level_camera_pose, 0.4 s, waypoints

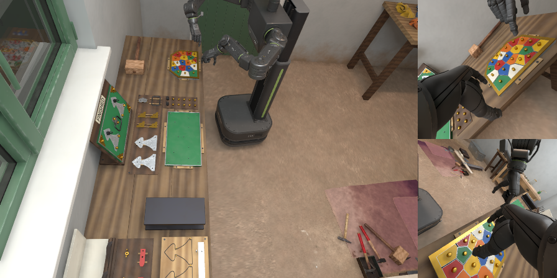R 48 1098 1540, 0 100 0, 43 0 -90, 42, tips 13 2 105, 12 77 106, 5 37 62, -9 34 56, -18 33 50. L 124 1120 1368, 0 100 0, 100 0 -9, 42, tips 12 -2 104, 12 -77 105, 6 -36 62, -9 -34 56, -18 -33 50. Base. Camera 1251, 9 81 57, 99 -11 0
R512775635500600500543500410042t500500500i500500500m500500500r500500500l500500500 L531780592500600500600500491042t500500500i500500500m500500500r500500500l500500500 B500500500

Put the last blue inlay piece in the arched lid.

Ri501500500m500500499 L534775587501600500600499491042t500499500i500501500r500500499
